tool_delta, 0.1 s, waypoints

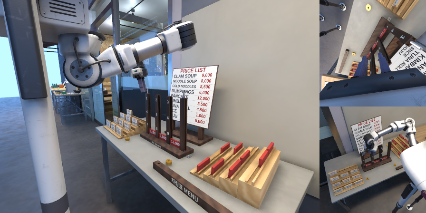R -95 64 871, 21 98 -3, 18 -1 98, 31. Base. Camera 391, 0 18 98, 100 1 0

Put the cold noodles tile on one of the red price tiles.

R565523500492493472500 B501500500
